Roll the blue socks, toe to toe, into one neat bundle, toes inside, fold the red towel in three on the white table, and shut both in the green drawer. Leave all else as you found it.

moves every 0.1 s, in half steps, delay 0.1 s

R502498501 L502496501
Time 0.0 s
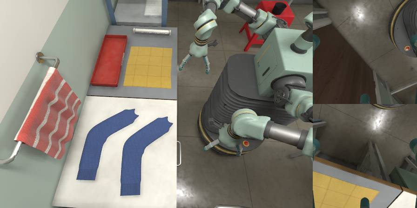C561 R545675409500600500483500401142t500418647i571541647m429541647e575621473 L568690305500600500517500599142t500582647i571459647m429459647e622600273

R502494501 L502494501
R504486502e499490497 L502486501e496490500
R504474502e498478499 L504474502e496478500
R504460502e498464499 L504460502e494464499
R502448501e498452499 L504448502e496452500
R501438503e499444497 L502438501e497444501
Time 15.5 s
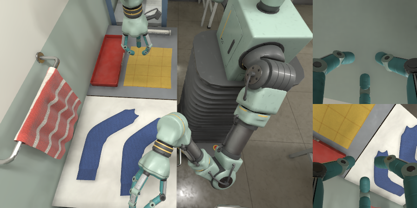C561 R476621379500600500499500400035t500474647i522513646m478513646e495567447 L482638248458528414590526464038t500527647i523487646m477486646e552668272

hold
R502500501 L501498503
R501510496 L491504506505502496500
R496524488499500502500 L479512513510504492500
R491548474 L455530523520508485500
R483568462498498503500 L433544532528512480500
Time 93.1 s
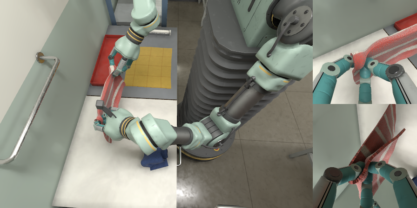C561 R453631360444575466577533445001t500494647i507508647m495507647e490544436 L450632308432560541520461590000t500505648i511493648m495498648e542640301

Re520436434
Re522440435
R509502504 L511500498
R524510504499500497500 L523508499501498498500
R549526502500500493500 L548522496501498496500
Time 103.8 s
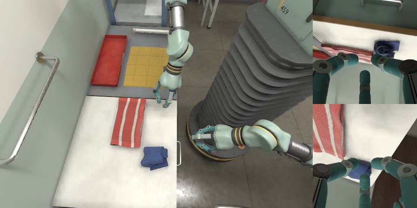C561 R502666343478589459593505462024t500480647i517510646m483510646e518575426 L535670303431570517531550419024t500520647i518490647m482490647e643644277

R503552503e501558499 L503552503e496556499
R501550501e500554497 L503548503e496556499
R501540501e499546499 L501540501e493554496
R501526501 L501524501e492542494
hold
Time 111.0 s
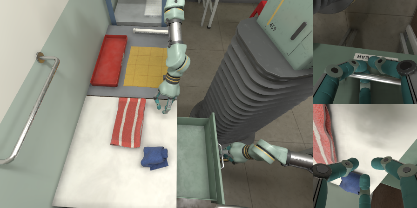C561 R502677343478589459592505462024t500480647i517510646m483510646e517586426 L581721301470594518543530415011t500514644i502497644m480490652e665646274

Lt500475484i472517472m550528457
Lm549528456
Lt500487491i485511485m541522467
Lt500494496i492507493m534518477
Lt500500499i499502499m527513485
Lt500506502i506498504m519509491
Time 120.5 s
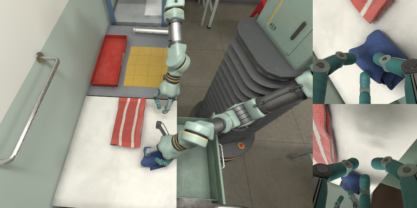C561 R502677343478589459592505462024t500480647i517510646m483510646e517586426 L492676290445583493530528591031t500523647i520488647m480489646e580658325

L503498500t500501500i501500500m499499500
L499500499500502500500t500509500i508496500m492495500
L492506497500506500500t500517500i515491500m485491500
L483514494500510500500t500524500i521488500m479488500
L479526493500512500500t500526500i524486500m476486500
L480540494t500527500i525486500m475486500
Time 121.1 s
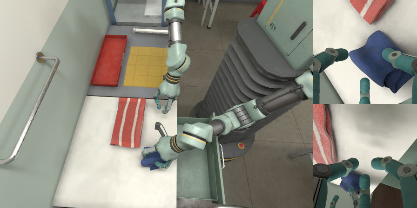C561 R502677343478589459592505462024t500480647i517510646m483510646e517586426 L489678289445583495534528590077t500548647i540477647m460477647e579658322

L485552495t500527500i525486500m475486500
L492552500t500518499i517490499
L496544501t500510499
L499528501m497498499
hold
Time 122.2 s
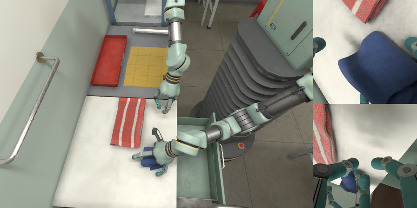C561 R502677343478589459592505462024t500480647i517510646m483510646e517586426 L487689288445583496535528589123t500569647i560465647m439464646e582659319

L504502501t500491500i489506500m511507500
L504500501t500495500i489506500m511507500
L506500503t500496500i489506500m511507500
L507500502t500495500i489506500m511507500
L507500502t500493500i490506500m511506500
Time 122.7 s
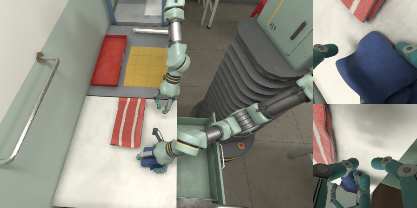C561 R502677343478589459592505462024t500480647i517510646m483510646e517586426 L487689288444583496535528589090t500559646i543474646m456475646e582659319

L506500500t500491500i490506500m511506500
L504500501t500490500i496503500m504503500
L504500501t500491500i496503500m504503500
L504500501t500488500i497502500
L507500502t500495500i492505499m508505499
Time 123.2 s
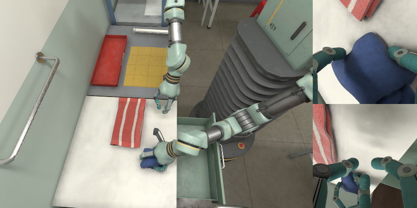C561 R502677343478589459592505462024t500480647i517510646m483510646e517586426 L488690288444583496535528589067t500545646i535480647m465480646e583660319

Lt500483496i476514492m524514492
L507500502t500472490i463521481m537521481
Lt500473491i469518483m532518483
L504500501t500486496i485508494m515509494
L504500501t500498502i494501501m505501502
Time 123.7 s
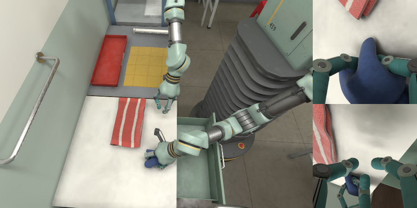C561 R502677343478589459592505462024t500480647i517510646m483510646e517586426 L489691288444583496535528589016t500522641i512495639m489495639e584660319

Lt500501503i498500503m502499503
L507500502t500501502i499499502m501498502
Lt500500501i499500501m501499501
L507502502i499500501m500499501
Lt500500501i500499502m499499502
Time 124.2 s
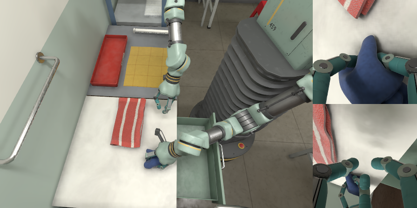C561 R502677343478589459592505462024t500480647i517510646m483510646e517586426 L489691289444583496535528589022t500526645i515492644m487492644e585660319

L506502503t500501501i500499501m499499502
Li500500501
L507500502
L508492500
L511484500
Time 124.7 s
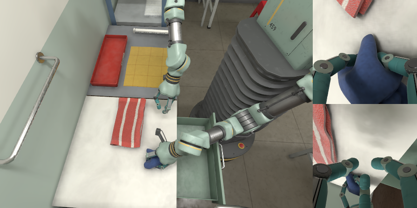C561 R502677343478589459592505462024t500480647i517510646m483510646e517586426 L490692289444583496535528589026t500527646i516491646m485491646e585661319

L517468500m499500500e500500497
L523452500
L525440500
L527438499i500499500
L523446500
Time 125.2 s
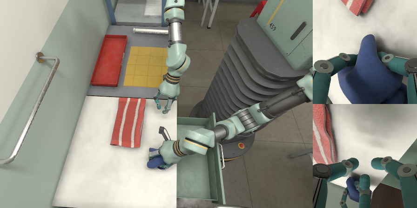C561 R502677343478589459592505462024t500480647i517510646m483510646e517586426 L494683288444583496535528589026t500527646i516491646m484491646e585661321

L518458499
L513472499
Li500501500
hold
L503496503
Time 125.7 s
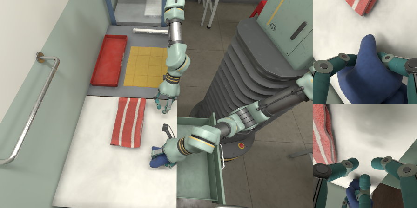C561 R502677343478589459592505462024t500480647i517510646m483510646e517586426 L497678288444583496535528589027t500527646i516490646m484491646e584661322

hold
hold
hold
hold
L501496501
L500496503
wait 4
L514496489499502496500
L530494474497502491500
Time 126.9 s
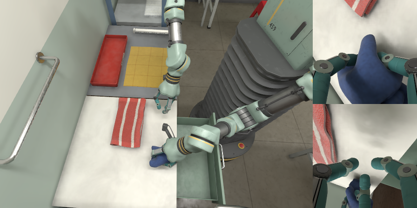C561 R502677343478589459592505462024t500480647i517510646m483510646e517586426 L497678288445583496536528589027t500527646i516491646m484491646e584660322

L556490446495504480500
L578488422493504470500
L595488403492504463500
L604490394491506462500
L604504403491506459500
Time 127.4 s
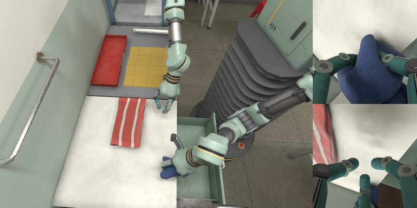C561 R502677343478589459592505462024t500480647i517510646m483510646e517586426 L512677273461592494543524587027t500527646i516491646m484491646e581658317

L601522417489506457500
L592554442489506457500e525508459
L581582466491504459500e550522460
L570606483492504463500
L558620494492504469500
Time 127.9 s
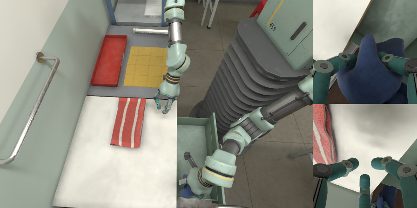C561 R502677343478589459592505462024t500480647i517510646m483510646e517586426 L530689261488599489552516584027t500527646i516491646m484491646e586660310

L544624502493504476500
L528622512
L515612527
L509602544499500499500
L506592558e534516509
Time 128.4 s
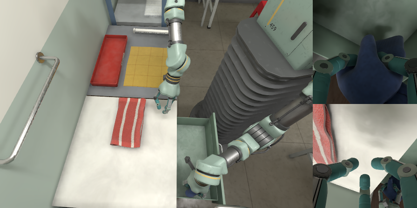C561 R502677343478589459592505462024t500480647i517510646m483510646e517586426 L536714263499599486555512582027t500527646i516491646m484491646e598664305

L506584569e528514517
L504580568e522512517
L503576561
L501572538
L498564516
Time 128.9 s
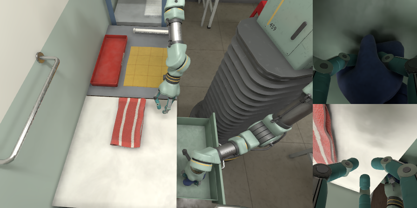C561 R502677343478589459592505462024t500480647i517510646m483510646e517586426 L536731275499599486555512583027t500527646i516491646m484491646e603667309

L497550486
L495532466
L497516453
L497506450
L498500458
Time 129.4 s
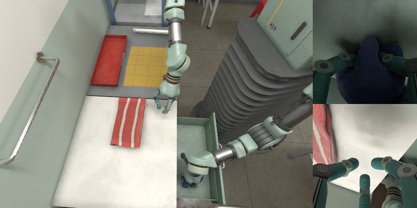C561 R502677343478589459592505462024t500480647i517510646m483510646e517586426 L535738270499599486555512582027t500527646i516491646m484491646e601665303

L499498470
L499498482
hold
hold
hold
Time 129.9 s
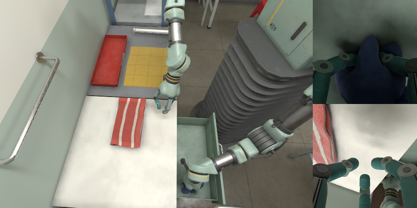C561 R502677343478589459592505462024t500480647i517510646m483510646e517586426 L535738265499599486555512583027t500527646i516491646m484491646e599663300

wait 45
R500498503501500501500t500497500i502501500m497502500 L501496501
R496498504504498501500t500488500i510506500m490506500 L503494503t500504501i504497501m496497501
R490500507507496502500t500480500i517510500m483510500 L503488503t500511501i514492501m486492501
R487500510510494502500t500479499i518511500m482511500 L503480503t500516501i520488501m480488501
R483502511514494503500 L501460504t500515500i518490500m482490500
R483502511515494505500t500494500i507504500m493504500 L501436507
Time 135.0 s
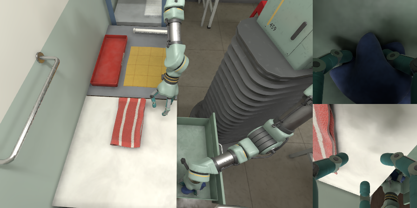C561 R500678344478590463593508465066t500458646i535521647m465521647e518584424 L535736265499599486555512583062t500541647i533481648m467481647e600664301

R481502512515494505500 L503410514t500503499i505497499
R481500512515492505500 L504388518
R480502514517492503500 L505368523e484506541
R480502514517492503500 L508356528
R479502512516494502500e503506483 L506350533
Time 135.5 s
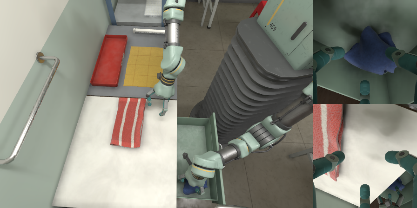C561 R495679346477593473595514471071t500456647i538522647m462522647e518582419 L536714269498599486555513582072t500544646i538478647m462478647e600666308

R480502511514494503500e502512484 L501352535500500500500
R481502512515494505500 L482370545501500501500e411470583
R481504512515492505500 L461396554504500504500e410464573
R480502511515492505500 L430428565506500509500
R480502511517492503500 L405454575508500511500
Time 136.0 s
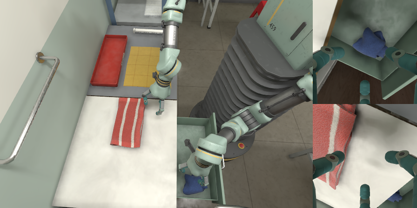C561 R491680349476595481596519478071t500456647i538522647m462522647e519582415 L531690278495599488555513583072t500544646i538478647m462478647e585661324

R480504511517492503500 L388472580508502514500
R480502511515492505500e505516482 L383476583510502516500
R480502511515492505500e505520485 L381478584508502517500e453468498
R481502512515494505500e504524487 L381480584508502517500
R481500512515494505500e506516480 L383480583510502519500
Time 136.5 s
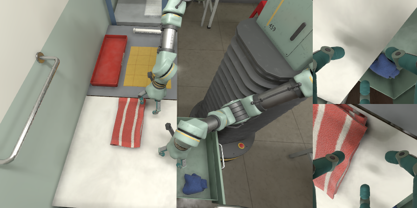C561 R486681351475596491596524486071t500456647i538522647m462522647e520584411 L507686294485599494554513583072t500544646i538478647m462478647e574654327

R481502512515494505500 L384480581511500517500
R483502511514492503500 L387482579511500517500
R484502510514492503500e506520477 L394482574510500516500
R486500508511494503500e505522485 L414486561507502513500
R490500507510496502500e504524487 L438488546505502511500
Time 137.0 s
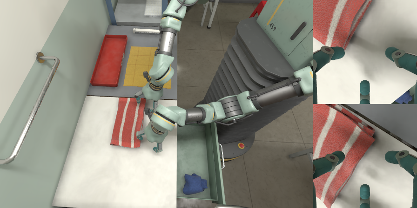C561 R482682353473596500596527493071t500456647i538522647m462522647e521586408 L484683310475597500553513584072t500544646i538478647m462478647e565645327

Re503520494 L466492528
R500498503
hold
L501496501
hold
hold
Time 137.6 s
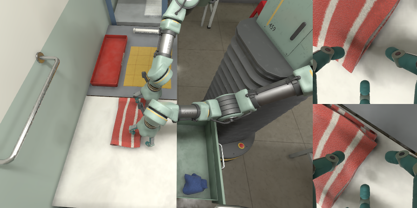C561 R481682354473596502596527494071t500456647i538522647m462522647e521588408 L479682313472596502553514583072t500544646i538478647m462478647e563644327

R500506503t500505500i496497500m504497500 L500506500499500499500t500495501i496502500m504503500
R499518501500500497500 L497518500499500496500
R496536501500500494500t500506500i496497500m504497500 L492534500499500493500i496502500m504502500
R493546501499500493500t500506500i495498500m505498500 L487546501500498492500t500495500i496503500m505502500
R491548503499500493500t500506500i495498500m505498500 L486548500t500494500i496503500m505502500
R491542503t500506500i495498500m505498500 L489544500500498494500t500494500i495503500m505503500
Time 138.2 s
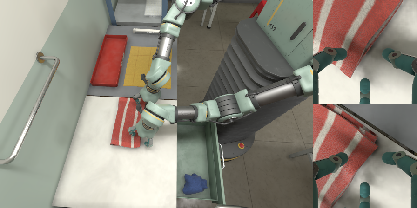C561 R480688353476597502597524494058t500464647i533519647m468519647e522595406 L477688313476597501554512584060t500538647i533481647m467481647e560641324

R494528503t500506500i496497500m504497500 L492526500500500500500t500494500i495502500m505503500
R496514501500500503500t500506500i496497500m504497500 L496512501t500494500i495502500m504503500
R497504503500500506500t500506500i496497500m504497500 L499506501500500506500t500494500i495502500m504503500
R497504503500500506500t500506500i496498500m504498500 L499506501500500506500t500495500i496503500m504503500
R496504501501500507500t500506499i496498500m504498500 L496506501500500506500t500495500i495503500m504502500
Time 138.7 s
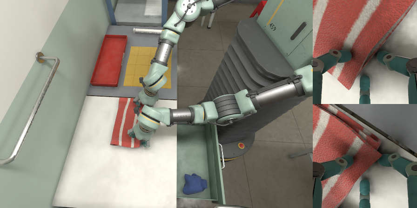C561 R479693354476597501597524494044t500472647i527515646m473515646e523598405 L475692313476597501553512584045t500529647i527484647m473485647e559640323

R496504501501500507500t500506499i496498500m504498500 L497504503501500507500t500495500i495503500m504502500
R497502503500500508500t500506499i496498500m504498500 L499504501500500508500t500495500i495503500m504502500
R497502503500500511500t500505500 L499504501500500511500t500496500i495503500m504502500
R497502503500500514500t500505500i497499501m503498501e500512503 L499504501501500513500t500496500i495503499
R497502503501500516500t500505500i497499501m503498501 L499504501500500514500t500496501i495503500m503502501
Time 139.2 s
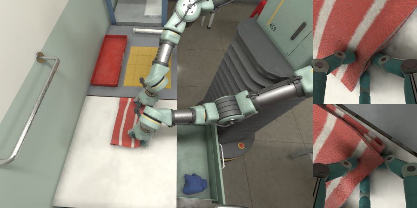C561 R477693354470595501595530494029t500480647i521512646m479512646e523598405 L474693313470595502552515584029t500520646i521488647m480488646e562642322

R497502503501500516500t500505500i497498501m503498501 L499504501501500516500t500496501i495503500m503502501
R497504503501500516500t500505500i497498501m504498501e503516503 L499504501501500516500t500496501i495503500m503502501
R496504504500500514500t500506500i496498500m504498500 L497504500500500514500t500495500i494503499m504502500
R496504504501500513500t500506499i496498500m505498500 L497506500500500511500t500495500i494503499m504502500
R494504506t500507499i496498500m505498500 L496506501500500508500t500495500i494503499m504502500
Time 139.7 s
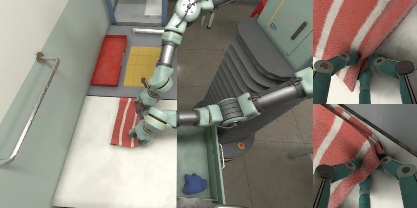C561 R476693353461592502592539495018t500486647i516509646m484509647e523599406 L473693313461592502551519584017t500514647i516491647m485491646e566646322

R494506506501502507500t500507499i496497500m505498500 L496506501500500506500t500495500i494503499m504502500
R494506506t500502499i496497500m501500500 L497506500500500506500t500495500i494503499m504502500
R494506506501502504500i496497500 L497506500i493504499m504503500
Ri495496499 L497508500500500503500t500500499i497502499m505503500
R496506504500500503500i495497500 L499506501t500493496i490506494m508504496
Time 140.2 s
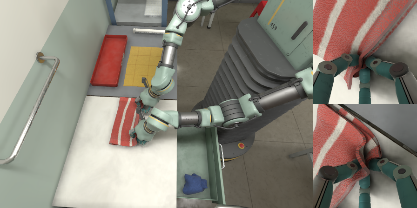C561 R475693354457590502590543494014t500487648i512507647m485508647e524599405 L471693313457590502550522584010t500509648i514492649m488493647e566647321

R499496504i499499499 L501498501t500481489i475514483m521512485
R504482504t500514493i485492491m515492492 L506484500t500471481i464520470m531518472
R513460504t500525486i473485479m528485481 L514458500t500469478i462521466m534520468
R525436503t500531478i465480467m536480469 L527434499t500470479
R545416501i466479469m534481471 L547416499t500471479e514514517
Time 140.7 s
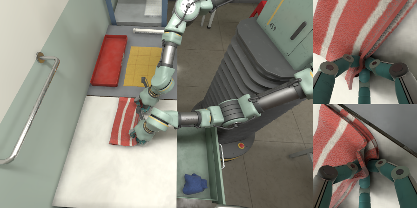C561 R475690354456590502590544495008t500490646i509507646m488507646e522595407 L472690313457590503550521584005t500507646i511494647m491493646e567648323

R562410501t500528480e487426518 L564410497i464521467
R565418501e490438515 L565420495
R554436501e494452508 L555434494
R535460502 L537460495
hold
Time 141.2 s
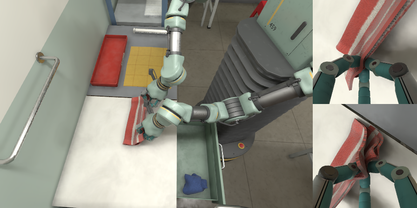C561 R486675353456590502589544495007t500490646i509507646m488507645e520582410 L482675313456590503550522584005t500507646i511494647m491493646e570651328

hold
hold
hold
hold
hold
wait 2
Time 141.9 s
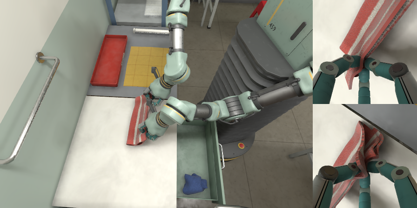C561 R487674353456590502590544495007t500490646i509507646m488507645e520581410 L483674313456590503550521584005t500507646i511494647m491493646e570651329

hold
Le502500470
L501494499e507502446
Le510502424
Le509498417
Le507494412
Le506488411
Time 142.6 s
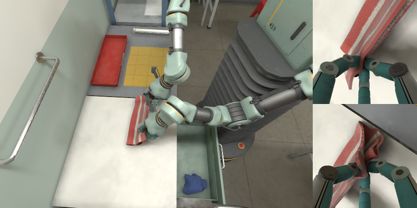C561 R487674353456590502590544495007t500490646i509507646m488507645e520581410 L483674313456590502550522584005t500507646i511494647m491493646e572652317

Le506482411
R507496499 L511496495e509482420
R520496492 L524496485e517492437
R543496478 L547496471501502499500e534504440
R571494462 L576494455501504499500e553516437
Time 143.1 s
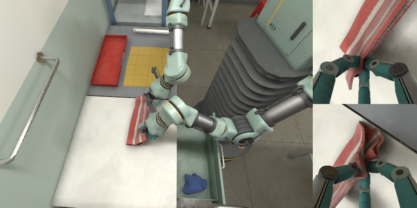C561 R488674352456590502590544495007t500490646i509507646m488507645e521581409 L485674312456590502550522584005t500507646i511494647m491493646e575650302

R594494445501500499500 L600492440503506497500e573522429
R613494436 L617490429503506497500e588522424
R620496431 L627492424503506497500
R623502434 L629498429504506496500
R621516444501502499500 L626514437504506496500
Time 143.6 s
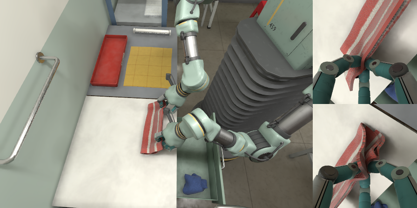C561 R507673340457590502590544495007t500490646i509507646m488507645e526580395 L505673300458590506553519582005t500507646i511494647m491493646e593655287

R614538460 L617534454504506496500e611520457
R604562475 L605558468503506494500e609528484
R586584489500500497500e529584464 L588580482503506494500
R567602497e527604476 L565598490
R538614502e524614493 L538612496
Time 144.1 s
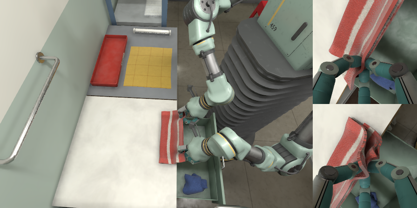C561 R528683333457590503590543495007t500490646i509507646m488507645e532591384 L526683292461591511557515581005t500507646i511494647m491494646e614660284

R514622503e528612495 L514620497
R496624504e531610501 L496622499
R490618504499500499500e532612510 L490616498499502499500
R496606504500500494500e532606519 L499604499497502494500
R514592506499500487500e531592520 L514590497497502489500
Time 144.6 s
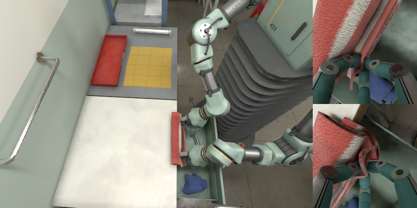C561 R530707332458591503591542495007t500490646i509507646m488507645e538613385 L528707292462592512558513580005t500507646i511494647m491494646e619665292

R538578505499500479500 L538574496496500482500
R558566502498500472500 L559564495495500474500
R571560501496500465500 L572556494494502467500
R575556500496502462500 L577554493494502465500
R571554501498502460500 L572550494494502465500
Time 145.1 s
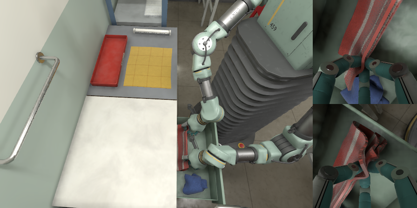C561 R539722332474597502597526495007t500491646i509507646m488507645e543626388 L537722292477597510561506579005t500507646i511494647m491494646e621666294

R562550501498502463500 L564548494494502467500
R548548504498500469500 L550544497495502472500
R534544503498500477500 L535540496496502479500
R523540503499500484500 L524536496497502486500
R515532505499500490500 L516530496497500491500
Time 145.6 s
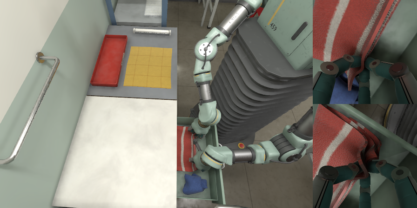C561 R550732332496600501600504494007t500491645i509507646m488507646e549634389 L548732291496600508562496578004t500507646i511494647m491494646e620666294

R510524504 L509522497497500494500
R504516504499500496500 L506514497
hold
L503502497499500499500
L501498499
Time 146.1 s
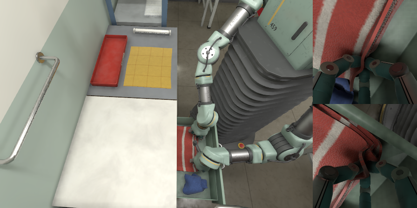C561 R552737331500600500600500494007t500491645i509507646m488507646e552637389 L549737291500600507562495578004t500507646i511494646m491494646e619666295

L501498499
hold
Ri468479470 Li465520468m533520469
R503500506t500518487i475484479m525485480 Lt500480486i473516478m525516479
R504498504t500499497i495495494m506496494 L504496499t500501496i493504493m505504494
R506498506t500484501i513505500m490505500 L507496499t500518500i510494499m488494500
R507494504t500482501i516508501m487508501 L510494499t500520501i513491501m484491501
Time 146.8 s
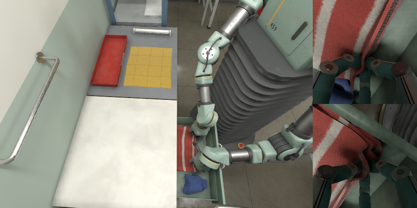C561 R552737332500600501600500494012t500486644i510507644m487507644e552637389 L550737290500600507562495578010t500512645i513495645m489494645e619666295

R506482503t500482502i518509502m486509502 L507482502t500520502i514489502m483489502
R504466501t500491501i509505502m493505502 L504466501t500509501i509494501m491494501
R501444501t500498501i503501501m498501501 L500444503t500501500i503498500m498498500
R496426501t500502500i499500500 L496424501m501501500
R490406501t500502500m501499500 L491406503i499501500
